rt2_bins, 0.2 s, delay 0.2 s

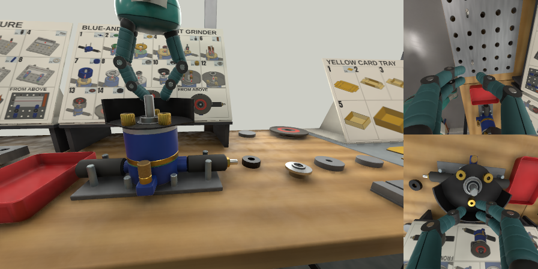R 459 43 151, 8 4 -100, -14 99 3, 17, tips 0 -17 146, 12 16 147, -12 17 146. L 373 452 195, 0 0 -100, 98 -17 0, 19, tips 0 19 145, 12 -18 146, -12 -18 147. Base. Head -6 16. Camera 190 -10 147, 96 -10 -27, -11 -99 0

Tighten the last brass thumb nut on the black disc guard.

0 123 126 131 128 129 78 219 128 128 128 128 128 128 128 128 128 128 128 128 128 128 128 216 128 128 128 128 128 128 128 128 128 128 128 128 128 128
